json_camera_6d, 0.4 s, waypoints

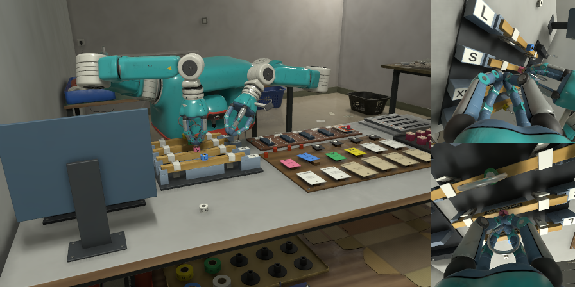R -57 -9 1041, 4 95 32, 74 19 -65, 1, tips 0 -7 123, 8 0 123, 0 8 123, -7 0 123. L 48 -37 1091, -46 85 -24, 15 -20 -97, 2, tips 0 8 123, 7 0 122, 0 -7 123, -7 0 123. Base. Camera 1241, -4 -94 -33
{"right": {"position": [-0.057, -0.009, 1.041], "rotation": [0.671, -0.263, 0.694, 0.741, 0.185, -0.646], "gripper": 0.001, "thumb": [0.000, -0.007, 0.123], "index": [0.008, 0.000, 0.123], "middle": [0.000, 0.008, 0.123], "ring": [-0.007, 0.000, 0.123]}, "left": {"position": [0.048, -0.037, 1.091], "rotation": [0.877, 0.480, 0.034, 0.146, -0.198, -0.969], "gripper": 0.002, "thumb": [0.000, 0.008, 0.123], "index": [0.007, 0.000, 0.122], "middle": [0.000, -0.007, 0.123], "ring": [-0.007, 0.000, 0.123]}, "base": [0.000, 0.000, 0.000]}

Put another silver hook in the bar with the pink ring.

{"right": {"position": [-0.058, -0.026, 1.035], "rotation": [0.686, -0.259, 0.679, 0.726, 0.194, -0.660], "gripper": 0.025, "thumb": [0.000, -0.019, 0.123], "index": [0.020, 0.000, 0.123], "middle": [0.000, 0.020, 0.123], "ring": [-0.020, 0.000, 0.123]}, "left": {"position": [0.048, -0.037, 1.091], "rotation": [0.877, 0.480, 0.034, 0.146, -0.198, -0.969], "gripper": 0.000, "thumb": [0.000, 0.004, 0.122], "index": [0.003, 0.000, 0.121], "middle": [0.000, -0.003, 0.120], "ring": [-0.003, 0.000, 0.121]}, "base": [0.000, 0.000, 0.000]}
